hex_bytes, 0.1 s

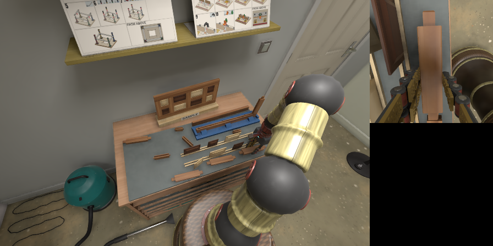R 420 879 475, -6 100 -1, 28 0 -96, 35. Camera 949, 0 79 61, 100 0 0

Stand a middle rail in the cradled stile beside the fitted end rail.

7F37E57518167578BBFEF
